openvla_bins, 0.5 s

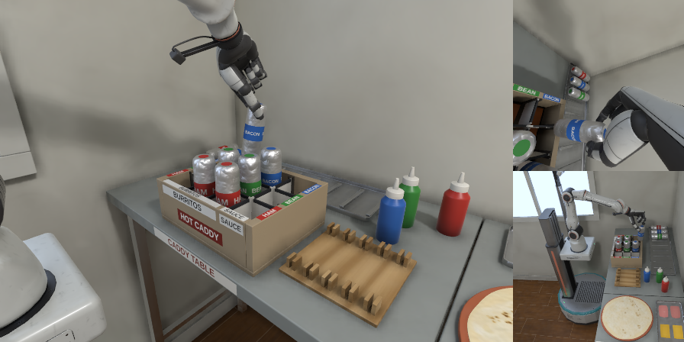R -5 -159 756, 49 76 43, -23 -36 90, 26, tips 22 35 177, 21 100 178, 9 65 89, -14 61 79, -31 59 72. Base. Camera 1263, -1 -93 -36

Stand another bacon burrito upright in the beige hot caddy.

115 142 98 129 146 132 20 128 128 128 128 128 128 128 128 128 128 128 128 128 128 128 128 128 128
